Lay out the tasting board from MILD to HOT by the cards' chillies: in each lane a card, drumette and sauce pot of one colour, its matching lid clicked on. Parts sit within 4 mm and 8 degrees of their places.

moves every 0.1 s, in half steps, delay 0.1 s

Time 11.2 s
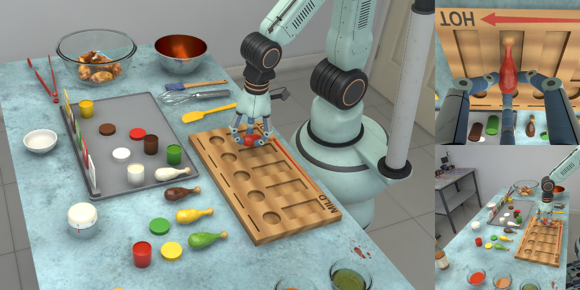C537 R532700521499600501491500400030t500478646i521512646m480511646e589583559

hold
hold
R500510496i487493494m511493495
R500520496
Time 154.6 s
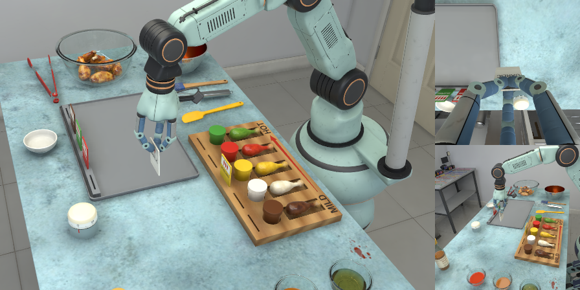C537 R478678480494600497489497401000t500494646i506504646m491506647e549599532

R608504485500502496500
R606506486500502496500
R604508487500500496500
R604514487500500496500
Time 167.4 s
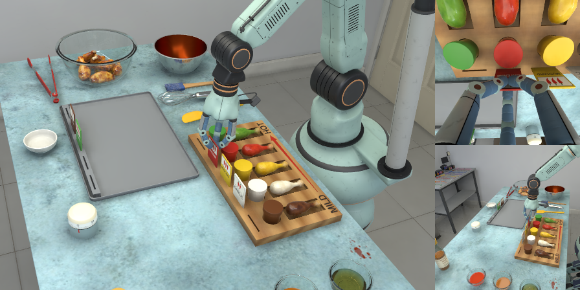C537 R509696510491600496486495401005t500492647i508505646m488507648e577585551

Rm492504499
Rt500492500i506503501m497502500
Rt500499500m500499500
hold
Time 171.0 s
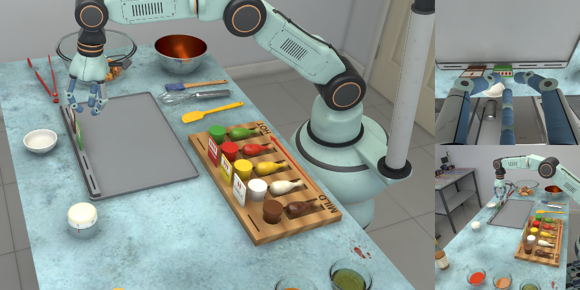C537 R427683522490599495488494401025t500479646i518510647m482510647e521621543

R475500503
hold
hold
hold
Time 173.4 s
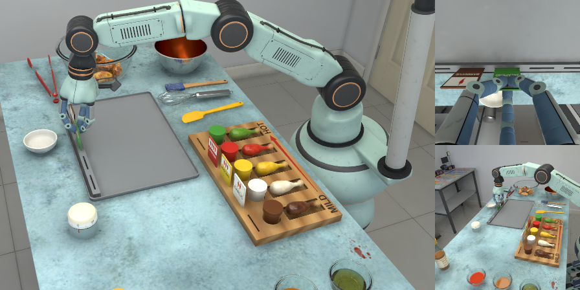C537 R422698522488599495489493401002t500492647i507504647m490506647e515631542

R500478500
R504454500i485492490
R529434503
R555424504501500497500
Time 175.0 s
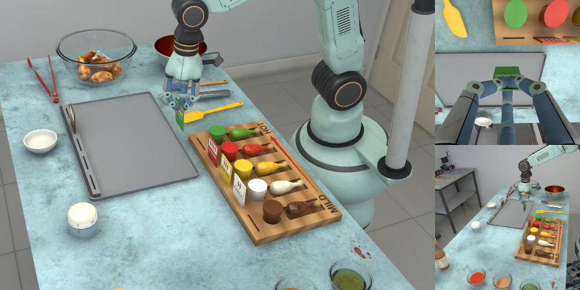C537 R490680526495600498488497401000t500493646i506503646m491505647e569587550

R562542506500500496500
R531540503
R510524498
R502508499
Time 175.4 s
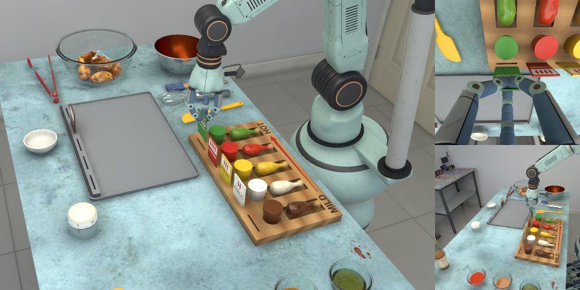C537 R501689527497600498488498401000t500493646i506503646m491505647e577584553

hold
hold
R501508502497500508500
R504518505493500514500
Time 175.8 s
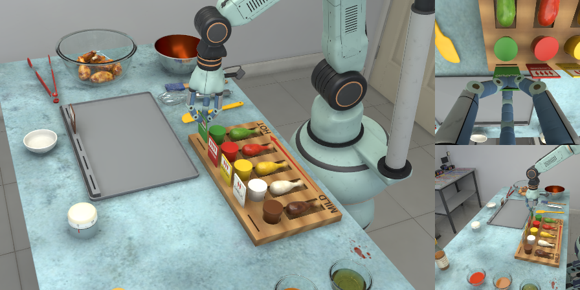C537 R501689527496600498489497401000t500493646i506503646m491505647e577585552

R504520505
R501518502497500503500
R499516498
R500512500
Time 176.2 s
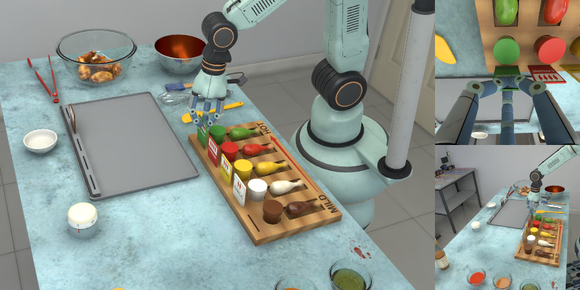C537 R502693528491599494489493401000t500493646i506503646m491505647e579584553

R500506500
R500502500
hold
hold
R500508500
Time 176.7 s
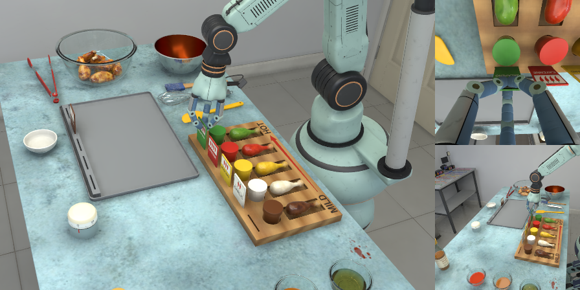C537 R502695528490599494489493401000t500493646i506503646m491505647e578584553

R498514501t500509495i489494492m513493492
R498512501t500503499i496498498m505497498
Rt500499500i501501500m499500500
Rt500497500i503502500m497501500
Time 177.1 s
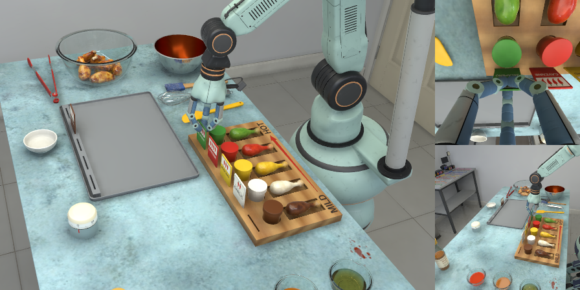C537 R502697528491599494489493401001t500493646i507503646m490505647e577585552

Rt500495500i504502500m496502500
Rt500490500i508505500m492505499
Rt500491500i508505500
Ri506504501m497502500
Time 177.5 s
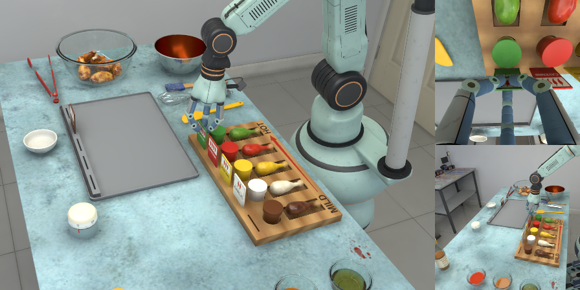C537 R502697528490599494489493401014t500485646i512506646m485508647e577585552

hold
Rt500499501
hold
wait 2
R500480500
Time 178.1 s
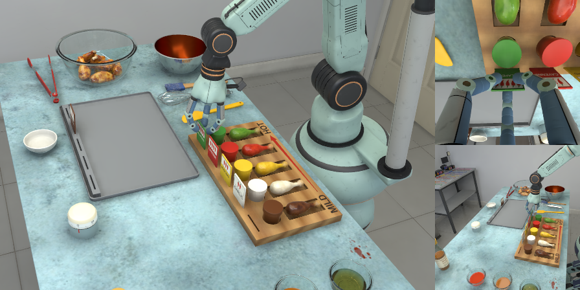C537 R502697528490599494489493401022t500481647i516509647m483509647e577585552

R496458500t500498500i502501500m498501500
R477440502
R453434506501500502500
R426452510i501501500
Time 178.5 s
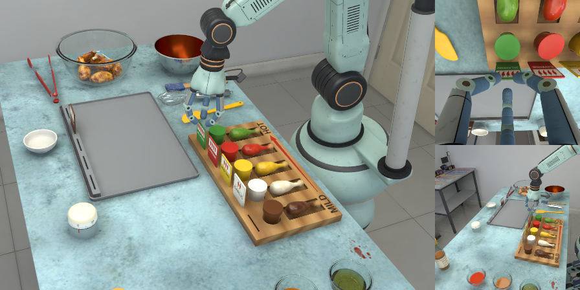C537 R500689528490599494489493401024t500479647i517510647m482510647e579584553

R408474513499500503500
R400490514
R400498514
R398502514499500503500
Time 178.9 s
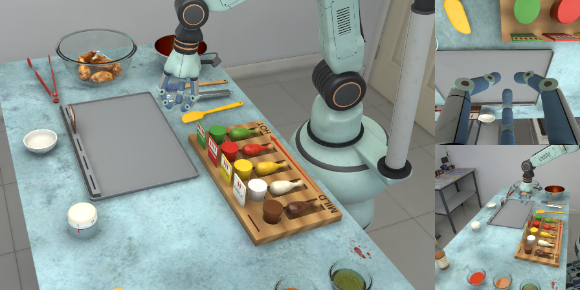C537 R481681531489599494489493401026t500479647i518510647m482510647e568587551

R401504515500500504500
R399502516
R400502514500500504500
R398502514
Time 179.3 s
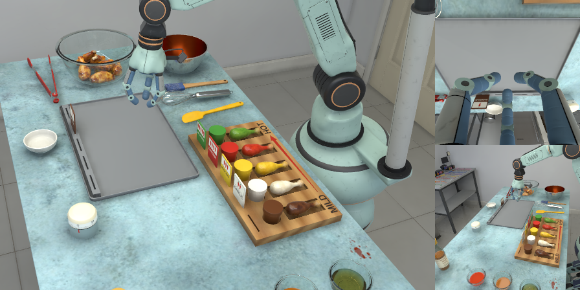C537 R459682534488599494489492401026t500479647i518510647m482510647e550595549

R400502514500502504500
R398502514
R398502514500500504500
R400502514
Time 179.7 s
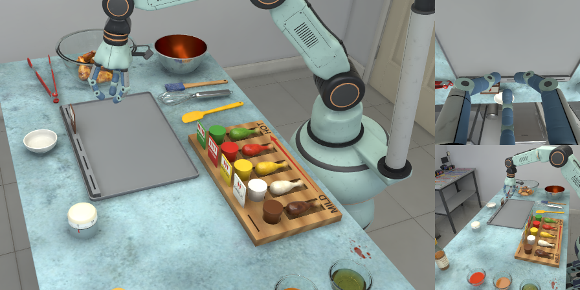C537 R437682538487599494488492401026t500479647i518510647m482510647e532607550

R406500513500500504500
R426500510
R451500506
R475498503499500503500
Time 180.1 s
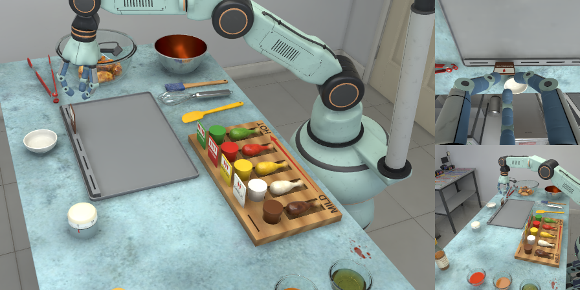C537 R418683541485599494489492401026t500479647i518510647m482510647e514629551

hold
hold
hold
R497516499
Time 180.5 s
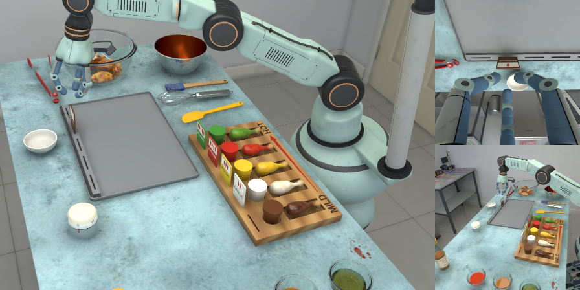C537 R415683541484599493489491401026t500479647i518510647m482510647e511635552

R497532497
R496540495
R497544497
R497542497
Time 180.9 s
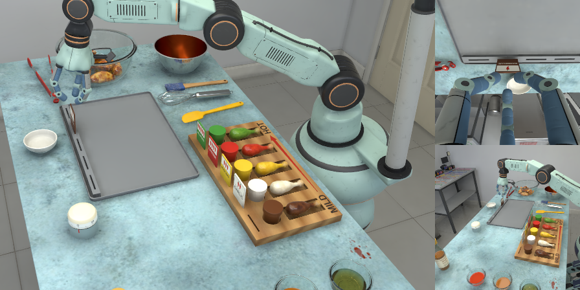C537 R415688540484599493489491401026t500479647i518510647m482510647e511635552

R497536499t500506500i495497500m505497500
R497530499
R497524499t500506500m505497500
R499514498t500506500i495497500m505497500
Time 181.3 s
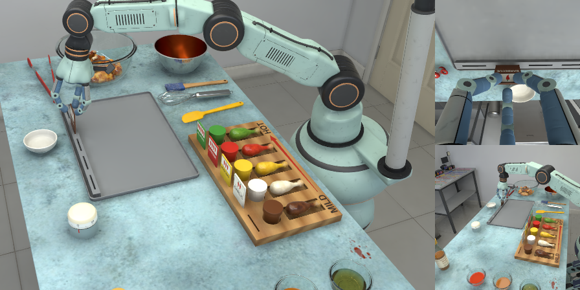C537 R414697540484599493489491401019t500483647i515509647m484509647e511635551

Rt500506500i495497500m505497500
Rt500506500i495497500m505497500
Rt500506499i495497499m505497499
Rt500502499i495497499m501499499
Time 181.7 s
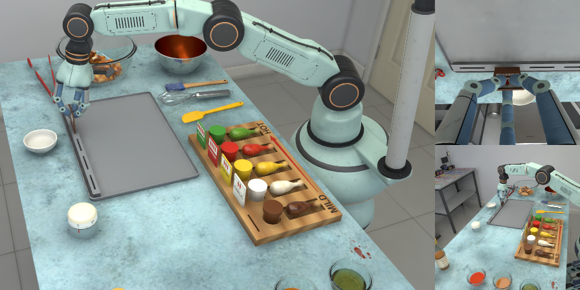C537 R414698540484599493489491401007t500489647i510506647m489506647e511635551

Rt500500499i495497499
Rt500502499i498500499m503498498
Rt500507497i493497496m510495495
Rt500512494i488494491m516491491
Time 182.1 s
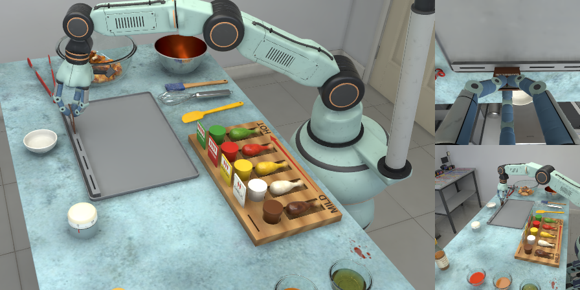C537 R414698540484599493489491401004t500491647i507504647m489506647e511635551

Rt500514493i484491489m519489489
R498496501
R498478501
R504456499500498500500
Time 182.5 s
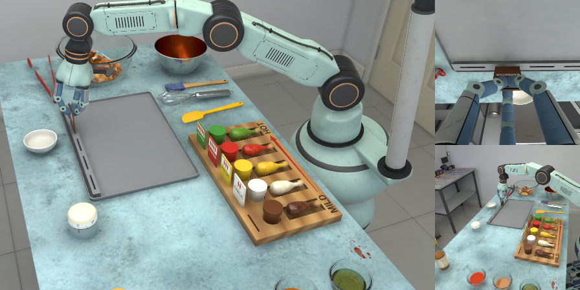C537 R414698540484599493489491401000t500493646i506503646m491505647e511635551

R517432489m517490488
R532420479
R556430461
R575450449501500497500
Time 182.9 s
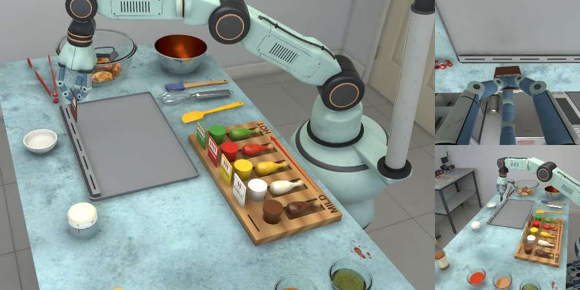C537 R419683537484598493489491401000t500493646i506503646m492506647e514630550

R586464440
R586474440500500496500
R588482440500500496500
R590488439
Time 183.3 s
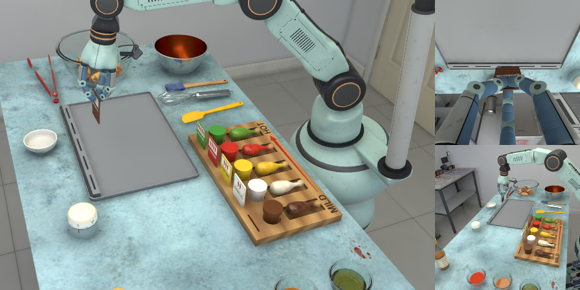C537 R437676524486599493489492401000t500493646i506503646m492506647e530611545

R590490439500500496500
R588492440502500495500
R587496438
R588498440500500496500
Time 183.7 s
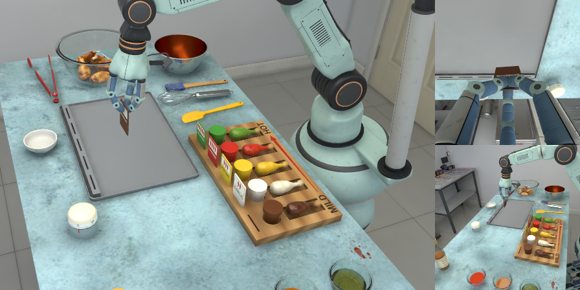C537 R456674510487599494489493401000t500493646i506503646m492506647e544599542

R588500440t500512493m516489489
R589500437500500496500
R589500437
R588500440500500496500
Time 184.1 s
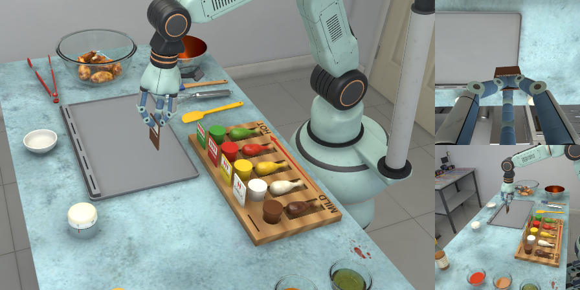C537 R476674496489599495489494401000t500493646i506503646m492506647e556593541

R586502440
R587504438500500496500
R588506440
R586506440500500496500
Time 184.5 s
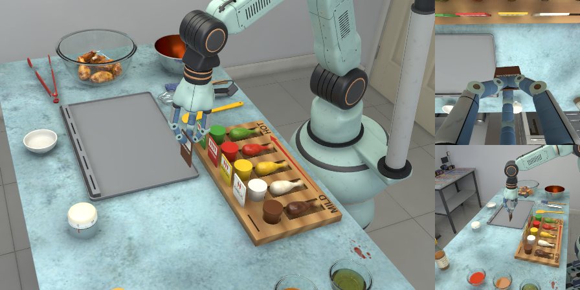C537 R495674482491599495489494401000t500493646i506503646m492506647e564590541

R588508440
R587512438500500496500
R585518438
R584526441
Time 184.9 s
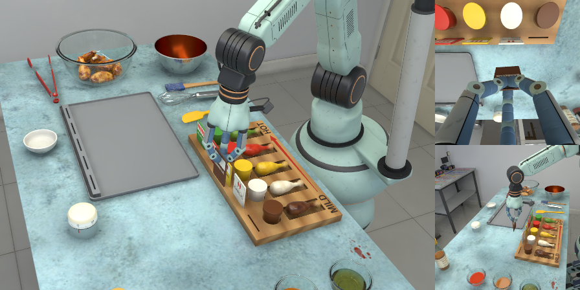C537 R514676469493600496489495401000t500493646i506503646m492506647e569589539

R578536446500500496500
R571546451
R544548465
R524542484
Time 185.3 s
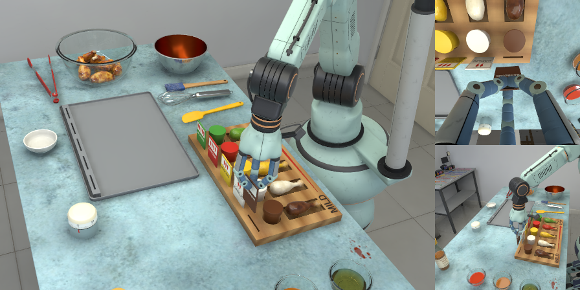C537 R531685457494600497489496401000t500493646i506503646m492506647e570590534

R507524497
hold
R500500500
Rm515489490
R500502500500502500500
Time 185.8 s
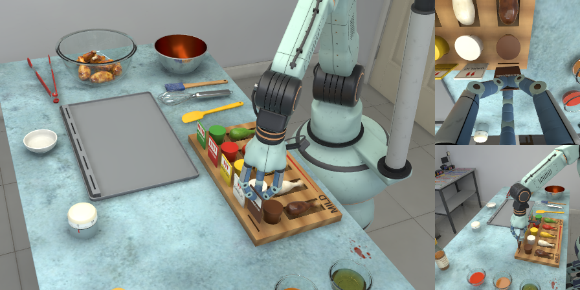C537 R532689456495600496489496401000t500493646i506503646m492506647e569591531

R504510499499506503500
R507518497497510508500
R506520498
R502518499
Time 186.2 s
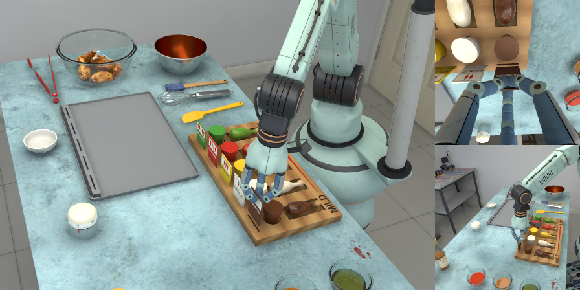C537 R533691456492600495485494401000t500493646i506503646m492505647e570591531

R497514499
R497512499
R500508500
hold
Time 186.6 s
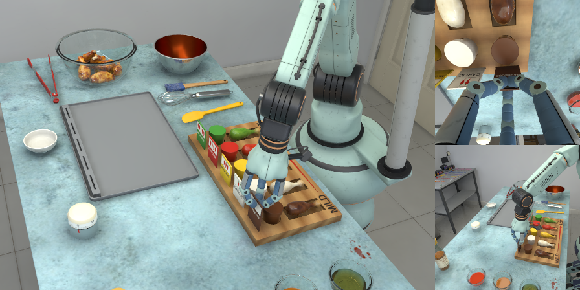C537 R533695456491599495484494402000t500493646i506503646m491505647e569591530

hold
hold
hold
R500508500
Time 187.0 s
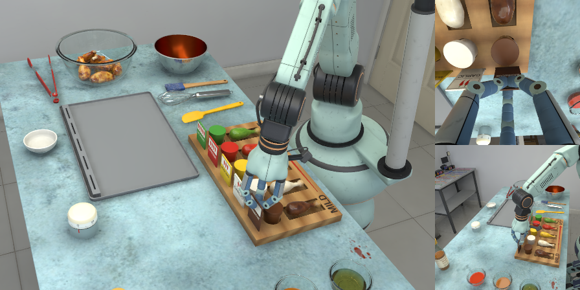C537 R533695456491599495484494402000t500493646i506503646m491505647e569591530

R498514501t500509495i489494493m512491493
R498510501t500503499i496498498m504497498
Rt500499500i501501500m499500500
Rt500497500i503502500m497502500
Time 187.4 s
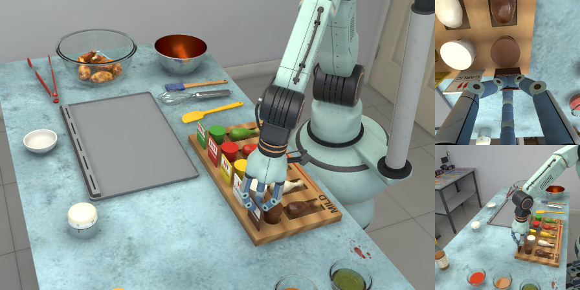C537 R533697456491599495484494402000t500493646i506503646m491506647e569592529

Rt500495500i504502500m496502500
Rt500490500i508505500m492504499
Rt500491500i507505501
Ri506504501m496502500
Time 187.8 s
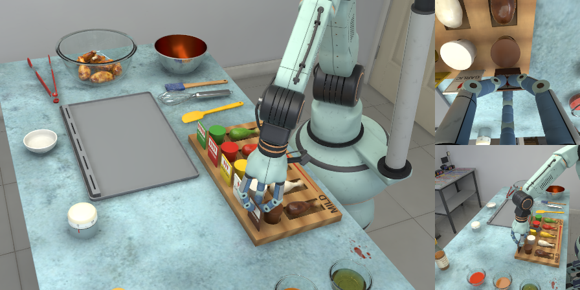C537 R533697456491599495484494402010t500488647i510505646m487508647e569592529

Rm499500500
hold
Ri501501500
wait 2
R500480500
